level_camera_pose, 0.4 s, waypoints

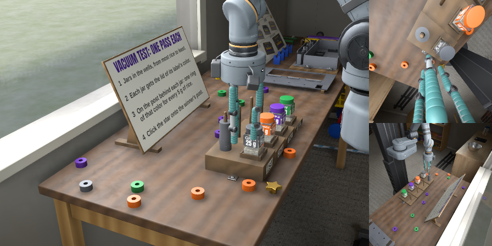R 121 459 935, 0 100 0, 65 0 76, 43. Base. Camera 590, -2 42 91, 100 4 0
R530615484500600500565500576043 B500500500

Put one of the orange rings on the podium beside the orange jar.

R534637474500600500539500592043
